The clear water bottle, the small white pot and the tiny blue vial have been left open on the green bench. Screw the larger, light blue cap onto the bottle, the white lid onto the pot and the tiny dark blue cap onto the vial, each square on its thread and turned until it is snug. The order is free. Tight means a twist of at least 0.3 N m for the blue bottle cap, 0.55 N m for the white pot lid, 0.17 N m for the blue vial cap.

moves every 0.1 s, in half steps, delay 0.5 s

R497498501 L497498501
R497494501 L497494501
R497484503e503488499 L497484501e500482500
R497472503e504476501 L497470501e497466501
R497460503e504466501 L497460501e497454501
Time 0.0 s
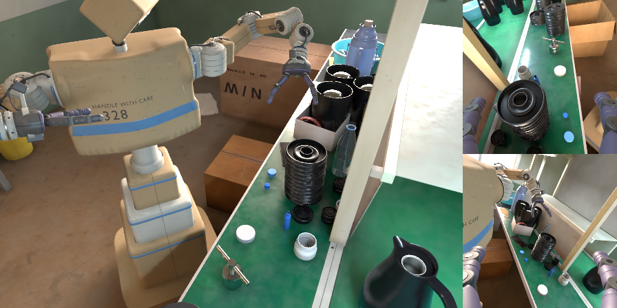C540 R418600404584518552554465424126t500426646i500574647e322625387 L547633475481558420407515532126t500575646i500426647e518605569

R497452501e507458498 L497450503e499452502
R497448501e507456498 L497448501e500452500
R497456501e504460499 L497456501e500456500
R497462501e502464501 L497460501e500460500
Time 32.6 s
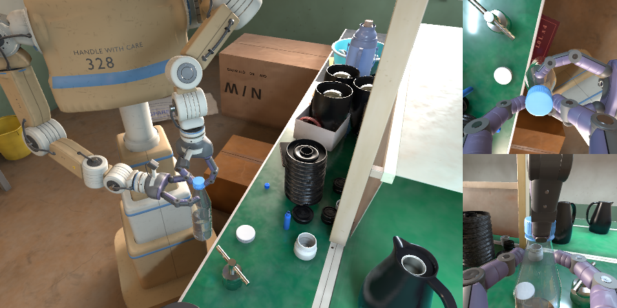C540 R475663402598505480480500402032t500474646i500523644e358642442 L476652402500600500401500516027t500521646i500478646e502549440

Ri500467487 L502504507473500504500t500501500
L501506509468500506500
Ri500468487 L500506506464500507500
L500508506464500507500
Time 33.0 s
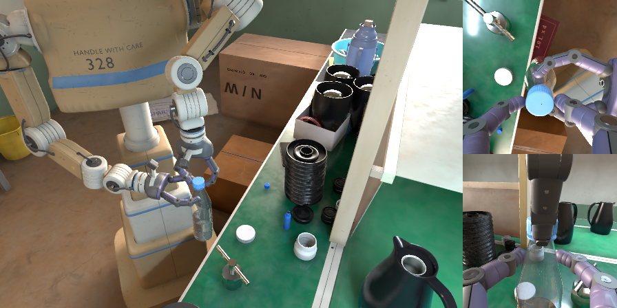C540 R475663402598505481481500402033t500476645i500526646e358641441 L476652403500600499401500517037t500527646i500473646e503550440

L498508506464500507500
L498508506464500507500e546538519
L500508506464500507500e551554523
L500508506462500506500e552562528
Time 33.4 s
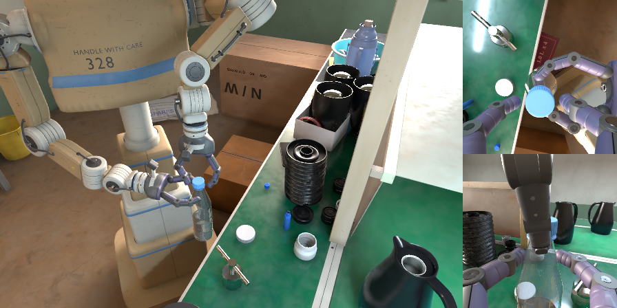C540 R475663402598505481481500402033t500476645i500526646e358641441 L476653403497598481402501517045t500532646i500469646e512551443

L498508506462500506500e557578538
L496508505465500505500e562590550
L498508506468498506500
L503504505475498505500
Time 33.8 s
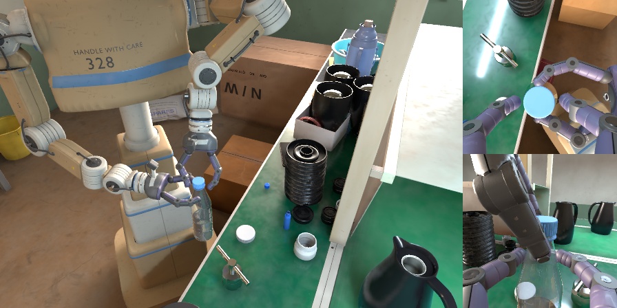C540 R475663402598505481481500402033t500476645i500526646e358641441 L476656403492588454402500517045t500532646i500469646e524559448

L503500503485500501500
L500496500492500499500
L496498499
hold
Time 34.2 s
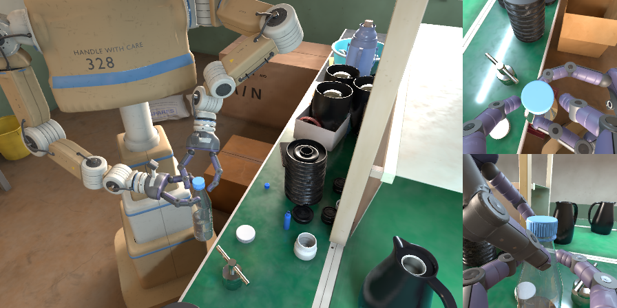C540 R475663402598505481481500402033t500476645i500526646e358641441 L476657403488575435402500517045t500532646i500469646e532571454

hold
hold
hold
hold
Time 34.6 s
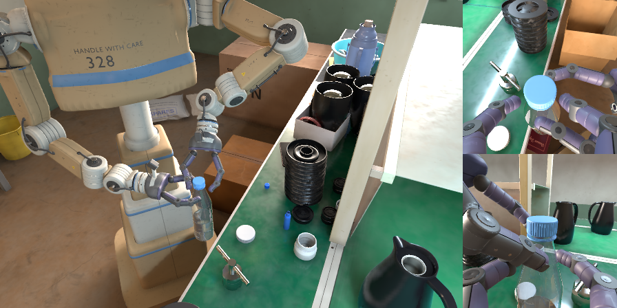C540 R475663402598505481481500402033t500476645i500526646e358640441 L477658404488567427401500516045t500531646i500469646e537580461

R497496503 L496496501
hold
R497496501
L497498501
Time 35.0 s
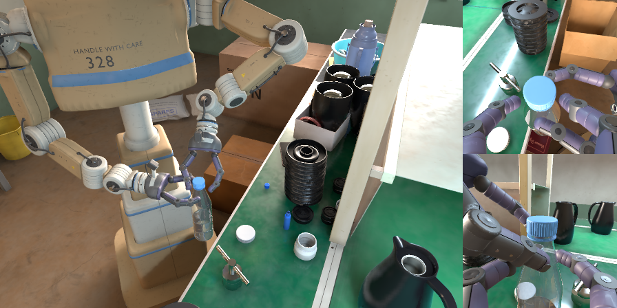C540 R475663402598505481481500402033t500476645i500526646e358640441 L477658404488567426401500516045t500531646i500469646e537581461

hold
Lt500495500i500505500
hold
L497498501500498500500t500495500
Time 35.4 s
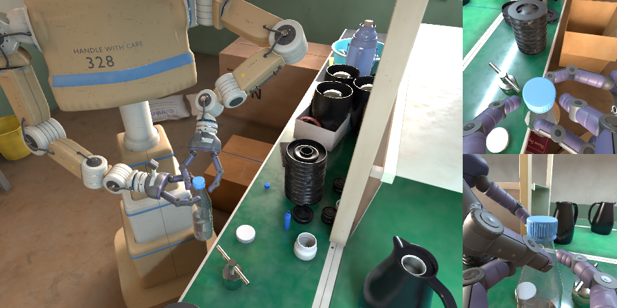C540 R475663403598505481481500402033t500476645i500526646e358641441 L476658403488567426401500516045t500531646i500469646e537580461

Lt500495500i500504500
Lt500495500i500504500
Lt500495500i500504500
Lt500501500i500504500
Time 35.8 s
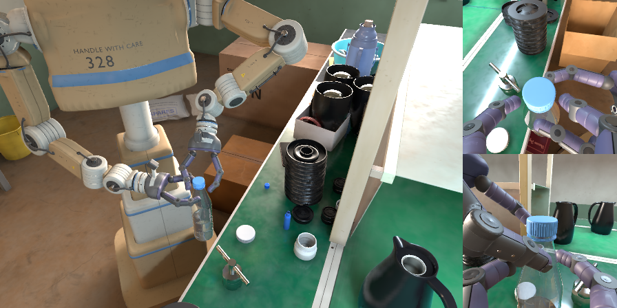C540 R475663403598505481481500402033t500476645i500526646e358640441 L476658403488567426401500516043t500530646i500470646e537580461

Lt500497499i500504499
Lt500490497i500513496
Lt500483494i500521492
Lt500483494i500523491
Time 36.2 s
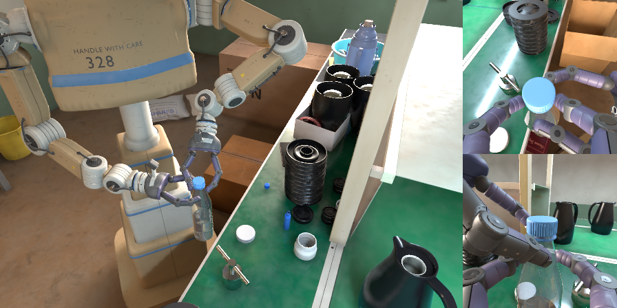C540 R475663403598505481481500402033t500476645i500526646e358640441 L476658403489567426401500515031t500524646i500476646e537581461

Rt500511497i500483495 Lt500483494i500524491
R497496501t500501500i500499500 L497498501500498500500
Rt500498500i500502500
Rt500496500i500504500
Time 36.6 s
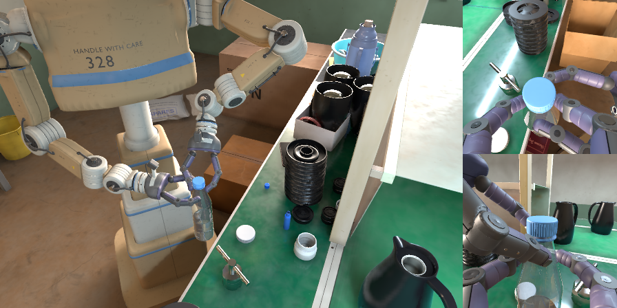C540 R475663403598505481481500402033t500476645i500526646e358640441 L476658403489567426401500515028t500523646i500478646e537581461

Rt500490500i500509500 L499496502
L504494501
L513490500
Ri500502500 L524488497
